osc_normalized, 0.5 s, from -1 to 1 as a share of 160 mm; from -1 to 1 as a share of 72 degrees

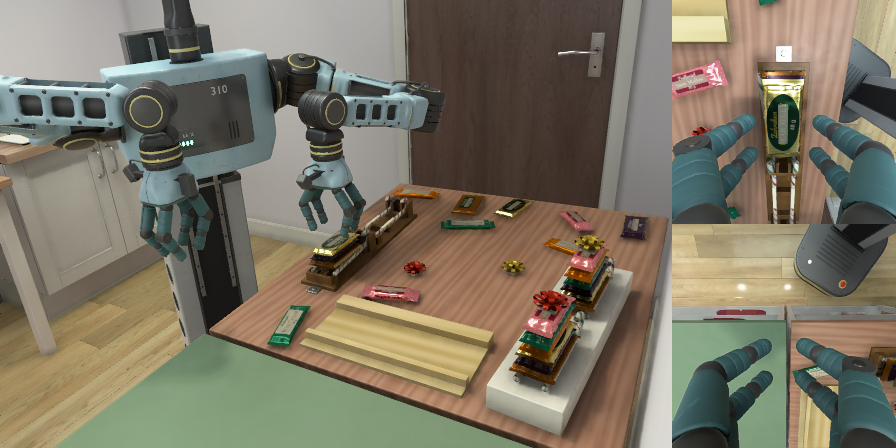R 403 -143 171, 0 0 -100, -51 86 0, 22, tips 18 -19 131, 19 19 131, -19 19 131, -19 -20 131. L 347 154 104, 1 0 -100, -87 -49 0, 53, tips 18 34 131, 19 -35 131, -19 -35 131, -19 34 131. Base. Camera 1232 -274 544, -82 40 -41, 47 88 -8

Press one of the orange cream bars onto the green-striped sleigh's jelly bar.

[0.005, -0.020, -0.005, 0.002, 0.001, 0.000, 0.60, 0.000, 0.000, 0.000, 0.000, 0.000, 0.000, 0.000, 0.000, 0.000, 0.000, 0.000, 0.000, 0.005, -0.019, 0.001, 0.003, 0.001, 0.000, 0.05, 0.000, 0.000, 0.000, 0.000, 0.000, 0.000, 0.000, 0.000, 0.000, 0.000, 0.000, 0.000, -0.063, 0.131, 0.013]
